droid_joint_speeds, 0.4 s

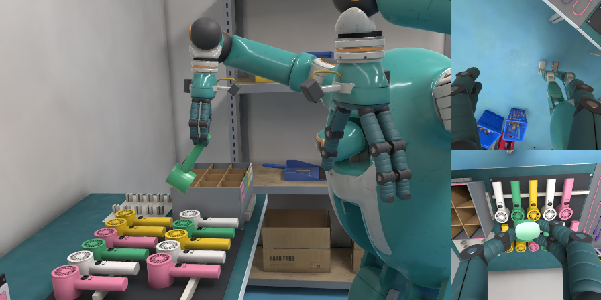R joints 110 68 -71 114 106 -94 11, 418 -163 281, 9 -3 -100, 49 87 2, 21, tips 0 -19 144, 12 21 146, -12 18 145. L joints 92 100 -54 115 -66 103 -47, 360 357 316, 0 0 -100, 0 -100 0, 126, tips 0 75 145, 12 -74 147, -12 -74 147. Torso joints 468. Base. Camera 720 868 497, -32 -92 -23, -94 34 -5

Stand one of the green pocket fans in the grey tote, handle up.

[-0.18, 0.72, 0.10, 0.07, 0.57, -0.10, -0.59, 0.95, 0.000, 0.000, 0.000, 0.000, 0.000, 0.000, 0.000, 0.000, 0.000, 0.00, 0.00, 0.00, 0.00, 0.00, 0.00, 0.00, 0.00, 0.000, 0.000, 0.000, 0.000, 0.000, 0.000, 0.000, 0.000, 0.000, -0.001, 0.000, 0.000, 0.000]
